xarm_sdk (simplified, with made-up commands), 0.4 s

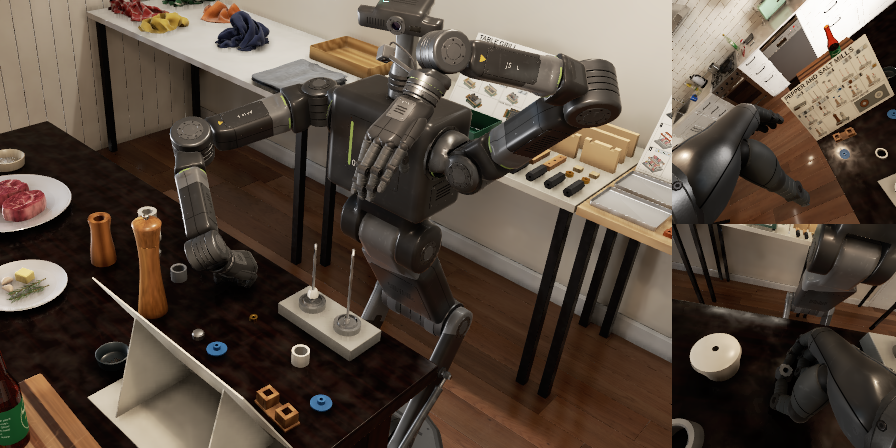R 337 -177 9, -10 -41 -91, -97 25 0, 9, tips 18 29 106, 18 63 108, 7 44 68, -10 40 60, -21 39 55. L 399 279 490, 0 0 -100, -100 0 0, 96, tips 15 12 123, 21 -106 124, 4 -106 125, -13 -107 122, -28 -104 102. Base. Camera 1270 932 1056, -65 -56 -52, -68 73 7
right.set_servo_cartesian([337.1, -176.6, 9.4, -179.8, -24.9, -104.6])
right.set_gripper_position(80)
right.move_thumb(17.8, 29.5, 106.0)
right.move_index(18.1, 63.0, 107.7)
right.move_middle(6.7, 44.0, 68.4)
right.move_ring(-9.6, 40.3, 60.4)
right.move_little(-20.7, 39.4, 54.6)
left.set_servo_cartesian([398.8, 278.7, 490.4, -180.0, 0.0, -89.9])
left.set_gripper_position(850)
left.move_thumb(15.0, 12.0, 123.1)
left.move_index(21.1, -105.7, 124.2)
left.move_middle(4.0, -106.2, 125.3)
left.move_ring(-12.6, -106.9, 121.5)
left.move_little(-28.2, -104.4, 102.2)
base.move(0.0, 0.0, 0.0)

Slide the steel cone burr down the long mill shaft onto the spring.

right.set_servo_cartesian([334.8, -141.9, 73.4, -179.9, -25.1, -118.7])
right.set_gripper_position(50)
right.move_thumb(17.8, 31.1, 104.8)
right.move_index(18.8, 58.8, 106.5)
right.move_middle(6.7, 44.0, 65.4)
right.move_ring(-9.6, 41.4, 59.1)
right.move_little(-20.6, 40.3, 53.1)
left.set_servo_cartesian([398.7, 278.8, 490.5, -180.0, 0.0, -89.9])
base.move(0.0, 0.1, 0.0)
